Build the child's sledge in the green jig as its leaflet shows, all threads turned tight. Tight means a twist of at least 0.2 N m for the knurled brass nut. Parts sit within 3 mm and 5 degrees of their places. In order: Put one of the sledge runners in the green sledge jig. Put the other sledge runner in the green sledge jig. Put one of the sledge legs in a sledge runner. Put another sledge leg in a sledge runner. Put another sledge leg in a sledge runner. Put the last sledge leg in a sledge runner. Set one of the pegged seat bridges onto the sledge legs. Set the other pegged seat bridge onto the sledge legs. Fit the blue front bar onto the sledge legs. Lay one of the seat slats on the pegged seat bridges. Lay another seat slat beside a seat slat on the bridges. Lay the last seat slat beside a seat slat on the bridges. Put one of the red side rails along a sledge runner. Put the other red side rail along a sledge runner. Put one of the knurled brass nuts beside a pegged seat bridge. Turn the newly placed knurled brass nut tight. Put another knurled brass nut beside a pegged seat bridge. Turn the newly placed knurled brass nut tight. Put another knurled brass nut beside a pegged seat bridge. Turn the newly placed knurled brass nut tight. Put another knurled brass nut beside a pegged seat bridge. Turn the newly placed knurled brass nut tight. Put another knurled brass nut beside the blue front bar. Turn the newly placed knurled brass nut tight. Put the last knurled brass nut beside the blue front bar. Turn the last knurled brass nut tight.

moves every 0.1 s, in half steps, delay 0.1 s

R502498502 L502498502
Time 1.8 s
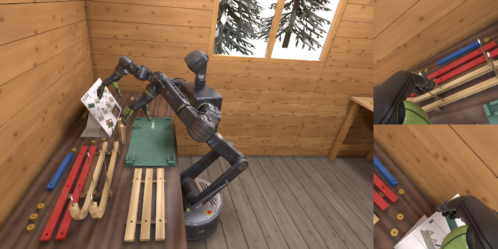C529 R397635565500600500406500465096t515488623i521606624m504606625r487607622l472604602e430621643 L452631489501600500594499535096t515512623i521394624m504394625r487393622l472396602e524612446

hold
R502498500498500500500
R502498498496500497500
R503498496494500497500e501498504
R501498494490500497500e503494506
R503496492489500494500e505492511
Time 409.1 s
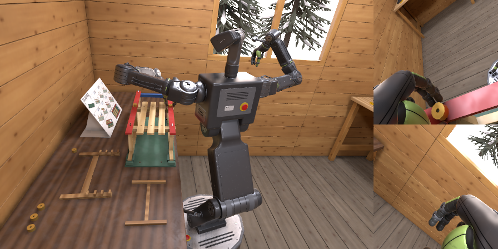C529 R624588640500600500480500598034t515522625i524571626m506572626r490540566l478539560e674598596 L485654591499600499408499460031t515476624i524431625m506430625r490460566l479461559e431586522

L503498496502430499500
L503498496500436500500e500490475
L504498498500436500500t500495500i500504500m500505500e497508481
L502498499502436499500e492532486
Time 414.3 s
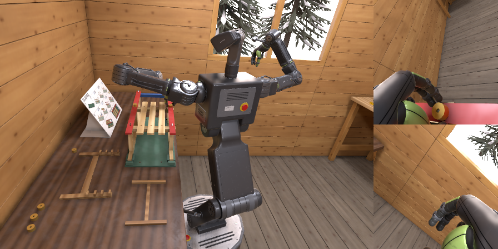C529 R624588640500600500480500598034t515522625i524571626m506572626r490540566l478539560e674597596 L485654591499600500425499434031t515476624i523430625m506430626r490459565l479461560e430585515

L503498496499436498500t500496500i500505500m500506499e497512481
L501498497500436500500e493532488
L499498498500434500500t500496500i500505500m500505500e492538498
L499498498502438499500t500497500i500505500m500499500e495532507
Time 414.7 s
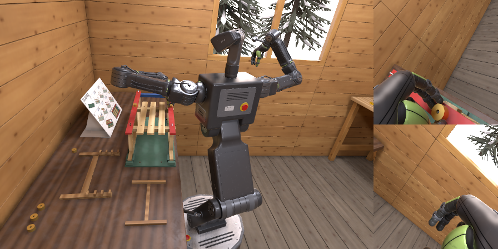C529 R624588640500600500480500598034t515522625i524571626m506572626r490540566l478539560e674598596 L486654591500600499462499407023t515472624i523434625m506434625r490459565l479461560e430587511

L499498498502462499500t500497500
Lt501500500i500501499m500502499
Lt501495499i499503499m500505499l500499499
Lt502491498i499504499m500506499r500500497l501500497
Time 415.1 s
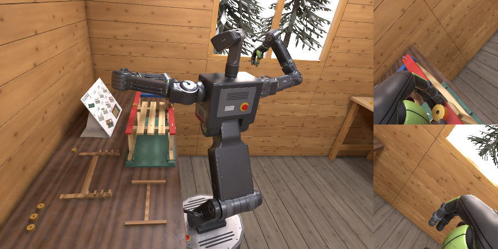C529 R624588640500600500480500598034t515522625i524571626m506572626r490540566l478539560e674597596 L486654591500600500484500401022t515471624i524436625m506434625r490459565l479461560e429591512

L498498496500506500500t501492498
L498498496500532500500t501492498i499505499r500500497l501500497
L498500496501556502500r500500497l501500497
L498500496501568502500t500491498i499506498m500505498e502492495
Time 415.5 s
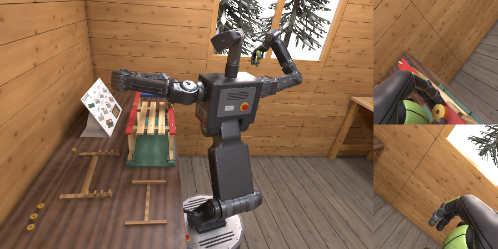C529 R624588640500600500480500598034t515522625i524571626m506572626r490540566l478539560e674597596 L486654591500600500469500405019t516470624i524436626m506435626r490459562l479461556e429591511

L496498497500570500500t499490497m500506498r500500497l500500498
L497498499500570500500t499490497i499507498r500499497l500500498e500508516
L497498499500570500500e499530528
L497498499500580500500r500499498l500499498e500542541
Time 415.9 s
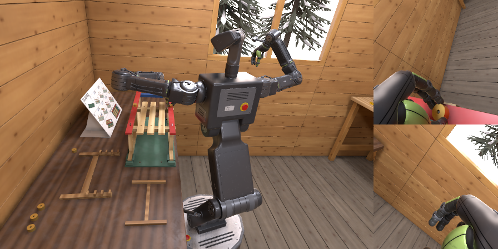C529 R624588640500600500480500598034t515522625i524571626m506572626r490540566l478539560e674597596 L485654591499600500427500432019t516470624i524436626m506435625r490459559l479461553e429591512

L497500499500596500500t498490497r500499498
L497500499500610500500
L499498498498616501500
L499498498498620501500r499499499l500499499
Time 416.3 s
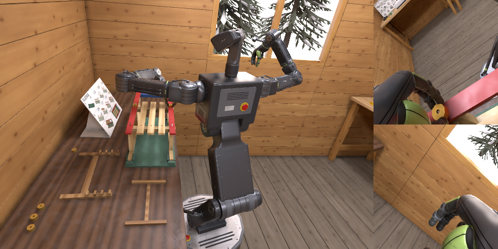C529 R624588640500600500480500598034t515522625i524571626m506572626r490540566l478539560e674597596 L485654591500600500400500497019t516469624i524436626m506435626r490458557l479460552e430597524

L499500498498618501500e537500601
L499498498500620500500e544484597
Re499502503 L500498500501620502500
L502498499499620503500
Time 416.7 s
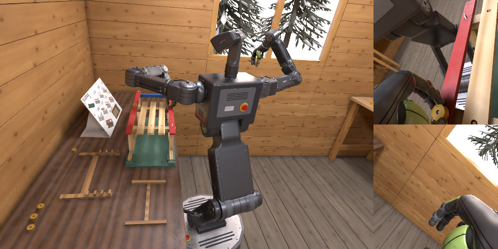C529 R624588640500600500480500598034t515522625i524571626m506572626r490540566l478539560e674598596 L485654591501600501433500575019t515470624i524437626m506435625r490457556l478459551e437597545

L502498499499620503500e549466569
L502498499499620503500t499494499i500504499m500504499e553440560
L502498499502620504500t500499500i500501500m500501500e546436543
L502498499501600502500t500502500i500498500m500498500e533460527
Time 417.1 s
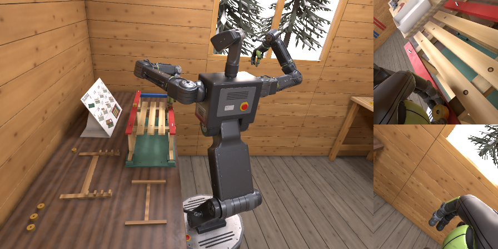C529 R624588640500600500480500598034t515522625i524571626m506572626r490540566l478539560e674597596 L485654592501600500515500599019t515470624i524437626m506435626r490457556l478459551e447590559

L499498498499556503500t500504500i499496500m500496500
Lt499504500i499496500m500495500
L499498498500504500500i500497500
L499498498i500497500r500502503l501502502
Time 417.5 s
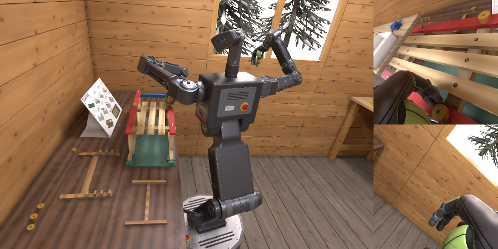C529 R624588640500600500480500598034t515522625i524571626m506572626r490540566l478539560e674598596 L485654592500600500548500588028t515474624i523432626m506431626r490457556l478459551e451584563

Lt500501500r500502506l500501505
L500498496500480500500t500501500r500502506l500501504
L498498496500436500500r500500503
L496500497502400499500t500501500r500500502l500500502e476514477
